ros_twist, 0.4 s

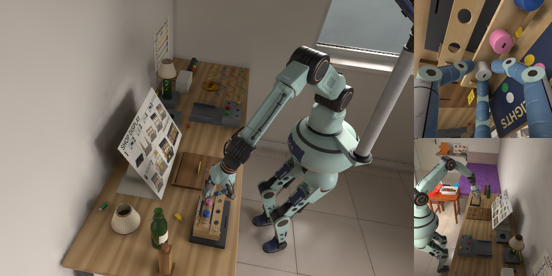R 559 249 133, 25 -14 -96, 86 -43 28, 26, tips 0 -22 147, 18 11 146, -18 10 147. Base. Camera 793 870 971, -22 -72 -66, -97 22 9

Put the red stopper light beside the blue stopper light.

twist: {linear: {x: 0.000, y: 0.000, z: 0.009}, angular: {x: 0.00, y: 0.00, z: 0.00}}
gripper: {position: 0.033}
thumb: {thumb_x: 0.000, thumb_y: 0.000, thumb_z: 0.000}
index: {index_x: 0.002, index_y: 0.001, index_z: 0.000}
middle: {middle_x: 0.000, middle_y: 0.000, middle_z: 0.000}
cmd_vel: {linear: {x: 0.000, y: 0.000}, angular: {z: 0.000}}
